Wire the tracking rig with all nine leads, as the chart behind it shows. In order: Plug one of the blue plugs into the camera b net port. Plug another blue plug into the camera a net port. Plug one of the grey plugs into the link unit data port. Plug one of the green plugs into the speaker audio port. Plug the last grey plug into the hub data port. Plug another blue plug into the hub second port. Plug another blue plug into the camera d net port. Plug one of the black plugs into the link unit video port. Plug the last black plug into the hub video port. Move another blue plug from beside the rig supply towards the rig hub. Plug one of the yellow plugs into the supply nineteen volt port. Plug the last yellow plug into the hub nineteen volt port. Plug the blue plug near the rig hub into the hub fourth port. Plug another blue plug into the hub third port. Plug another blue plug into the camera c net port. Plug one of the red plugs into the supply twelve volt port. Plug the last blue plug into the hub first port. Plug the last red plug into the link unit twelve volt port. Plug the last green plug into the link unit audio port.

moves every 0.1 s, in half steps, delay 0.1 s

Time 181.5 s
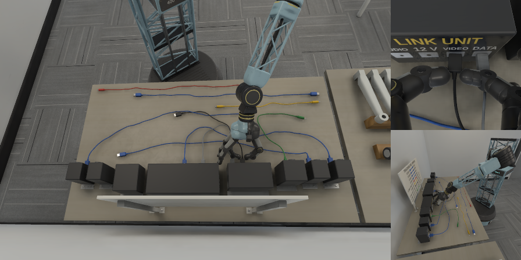C567 R532731310494572430400500508012t500480659i530594676m500515661r470595676e569611443

R495502488
R496502496500498500500
R494500500501496499500
hold
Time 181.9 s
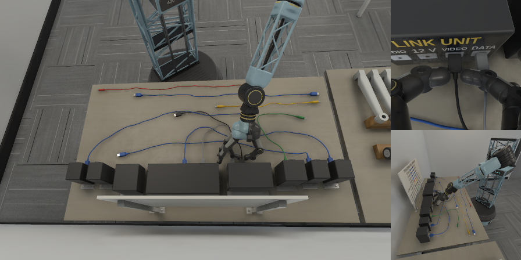C567 R532731310492571430401499511012t500481658i530594676m500516661r470595676e569611444

hold
R497500500500500500500t500513493m500479488
Rt500505498m500492497
Rt500499500m500501500
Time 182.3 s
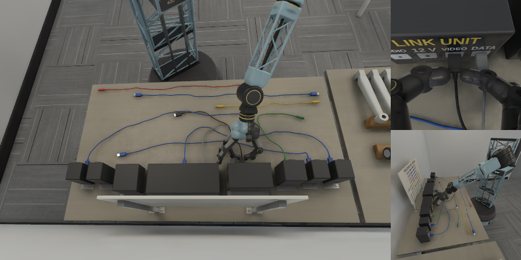C567 R532731310493571430400500510012t500481659i530594676m500516662r470595676e569611444

hold
Rt500499500
Rt500498500m500502500
Rt500496500i500502499m500504500r500502499
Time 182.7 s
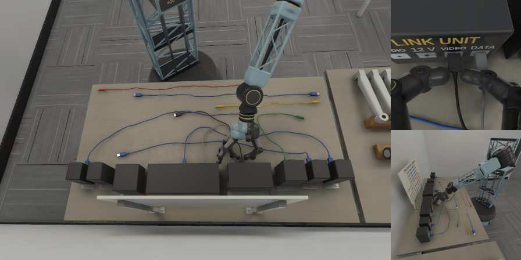C567 R531731310493571430400500510014t500479659i530594676m500517662r470595676e569611444

Rt500493500i500511494m500507499r500511494
Rt500495499i500517491m500505499r500519490
Rt500499499i500522487m500503499r500520488
Ri500517489r500516489
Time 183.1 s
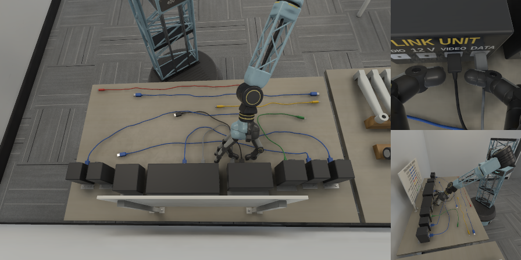C567 R531731310493571430400500510025t500474658i530607670m500522661r470609669e569611444

Ri500512491r500507495
R500500503t500501500i500507494r500506495
R499496516i500505496r500505496
R508492534r500506495
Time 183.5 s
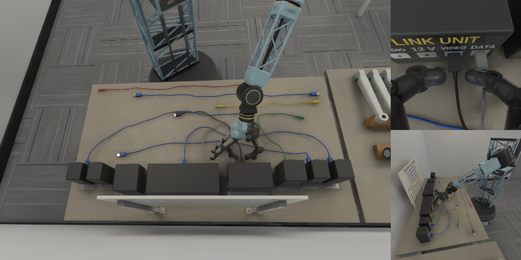C567 R531731311493571430400500510024t500475658i530622659m500522660r470620661e569611444

R530484559e526490564
R548474578e534480592
R546452587500506503500e524450594
R528438583500512503500e507418579
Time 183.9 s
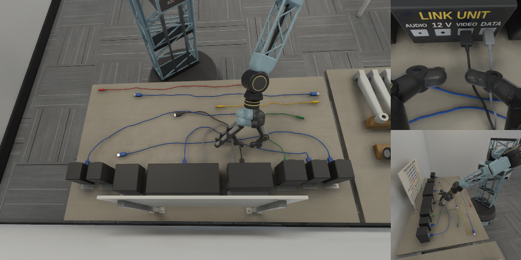C567 R539727325493571430401500510024t500475658i530624657m500522660r470624657e574608457

R476448572501524501500e491412543
R427470561503538503500e479420505
R407486554503546503500
R408490552504550504500
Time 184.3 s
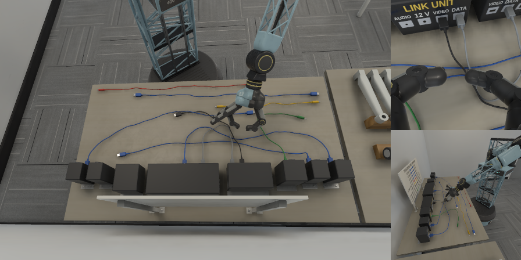C567 R530717340478572434405499531024t500475658i530624657m500522660r470625657e574593468

R409494551504552504500
R411500546504552504500
R413504546506552502500e434438412
R413504546506552502500e431444409
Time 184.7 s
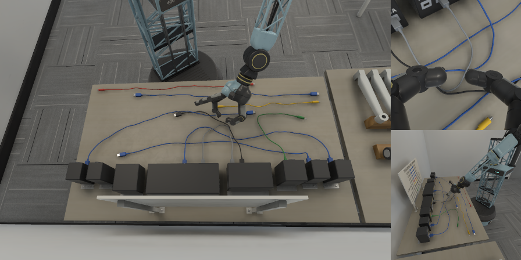C567 R510717352454572448423496564024t500476658i530624657m500522660r470625657e565578459

R409502545506552502500
R411506546506554502500
R412518548504552501500
R412532545506550500500
